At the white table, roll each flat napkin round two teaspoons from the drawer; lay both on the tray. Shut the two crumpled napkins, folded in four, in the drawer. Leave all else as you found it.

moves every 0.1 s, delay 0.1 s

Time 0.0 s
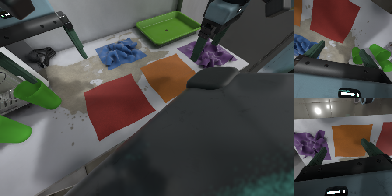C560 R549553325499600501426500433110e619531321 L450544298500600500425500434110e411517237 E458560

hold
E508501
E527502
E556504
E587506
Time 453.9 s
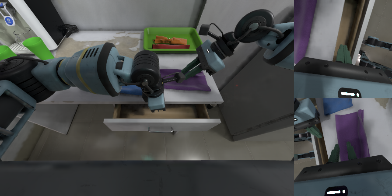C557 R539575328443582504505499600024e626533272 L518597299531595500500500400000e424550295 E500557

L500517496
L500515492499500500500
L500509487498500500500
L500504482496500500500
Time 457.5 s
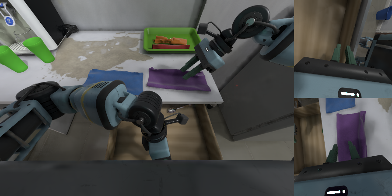C557 R539575329445583498493498600034e622534276 L519598255532583455502452412031e426563292 E500557

R500499506501488498500 L505482521506489499500
R500499506501488497500 L506483521507488499500
R500500506501488497500 L506483521508489499500
R500499506501488498500 L506483521507489499500
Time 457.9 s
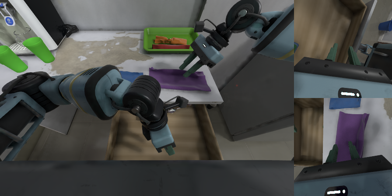C557 R539575332449585489475497597034e617533280 L521590264540586469516460410034e425556294 E500557

R500499506501488498500 L505483521507488499500
R500500506501488497500 L505483522507488499500
R500500506501488497500 L505483522507489499500
R501500506501488497500 L505484521507489500500
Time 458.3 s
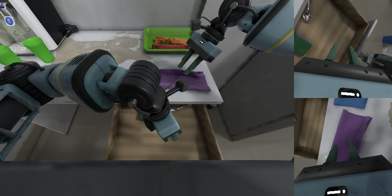C557 R539574335455587481457497590034e610533285 L524582273545588486532470410034e425549295 E500557

R501499506501488498500 L505486521507488500500
R501499506501488498500 L506491520506488500500
R500499507501488497500 L506496520505487501500
R500499507501489497500 L506499519504487502500
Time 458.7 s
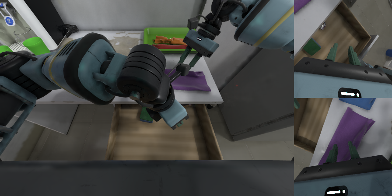C557 R540574337462589475441498581034e603532289 L526577283546589503548478415034e428544296 E500557

R501499506501489497500 L506500519504487501500e509490502
R502500506501488497500 L506499519504487501500
R501500506501488498500 L505499519504488502500
R500500505501488498500 L506499519504488502500
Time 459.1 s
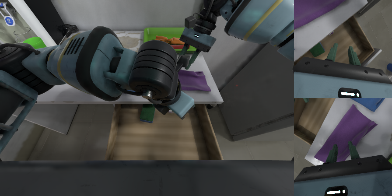C557 R540574340471591470427500568034e596531292 L529577291542589517565484425034e432541297 E500557

R499501504502488498500 L506499519505487501500
R499502504502488499500 L505499518505487501500
R499503503502488499500 L505499519504487502500
R499503503503488499500 L506498519504487501500
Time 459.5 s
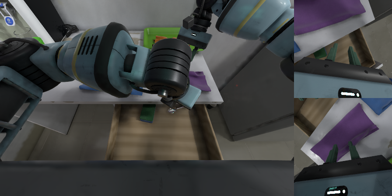C557 R540574342479592468416500554034e590530294 L531576299535589530578490439034e438538298 E500557

R499503502503488499500 L505498519504487501500
R499503502502488499500 L504499518504487502500
R499503503502488499500 L505499518504487502500
R499503503502488499500 L505499518504487501500
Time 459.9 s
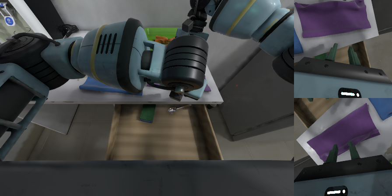C557 R539576343486594468407499537034e586530295 L534576308525587541589496455034e445536297 E500557

R500502503502488499500 L505499518505488501500
R499502503502488499500e491495502 L505500519504488501500
R499503503502488499500 L504503520503487501500
R499503503502489500500 L504507519503487501500
